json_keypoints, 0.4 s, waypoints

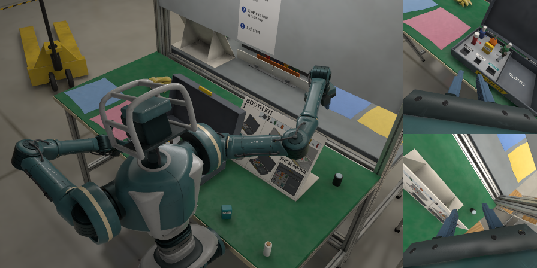R -82 -745 1142, 2 -33 -94, -35 -89 30, 56. L 450 -145 948, 33 -67 -67, -88 -48 5, 30. Base. Camera -687 476 2094, 56 -52 -65, -68 -74 1
{"right": {"points": [-83.9, -705.0, 1254.9, -68.8, -711.0, 1130.1, -95.2, -778.0, 1153.0]}, "left": {"points": [411.0, -65.1, 1028.6, 428.2, -157.2, 949.6, 472.1, -133.1, 946.9]}, "base": [0.0, 0.0, 0.000]}

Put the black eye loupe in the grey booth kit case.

{"right": {"points": [-184.0, -717.9, 1228.0, -153.8, -731.1, 1106.6, -201.6, -786.9, 1124.3]}, "left": {"points": [411.2, -64.9, 1028.5, 428.5, -157.0, 949.5, 472.3, -132.8, 946.8]}, "base": [0.1, 0.0, 0.000]}
